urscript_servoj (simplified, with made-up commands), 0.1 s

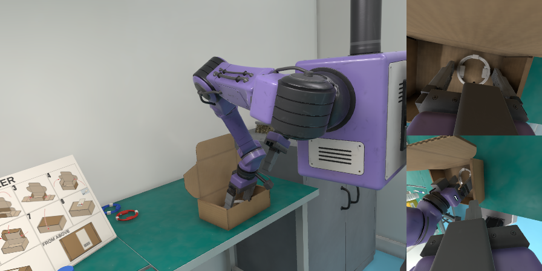R joints 49 70 113 125 -80 -64 66, 427 -152 130, 16 51 -84, 5 -86 -51, 0. L joints 105 -12 38 89 69 46 -85, 485 -44 22, 37 -1 -93, -4 -100 0, 90. Torso joints 766. Base. Camera -207 752 504, 71 -67 -21, -70 -71 -9
right: servoj([0.8628, 1.2147, 1.9659, 2.1789, -1.3993, -1.1133, 1.1484])
right: rq_move(255)
left: servoj([1.8307, -0.2072, 0.6662, 1.5485, 1.1970, 0.7950, -1.4879])
left: rq_move(12)
set_torso([0.766])
set_base([0.000, 0.000, 0.0000])

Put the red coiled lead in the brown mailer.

right: servoj([0.8627, 1.2154, 1.9659, 2.1802, -1.4000, -1.1132, 1.1491])
left: servoj([1.8987, -0.1813, 0.6996, 1.6056, 1.2302, 0.8163, -1.5157])
left: rq_move(0)
set_base([0.000, 0.000, -0.0002])
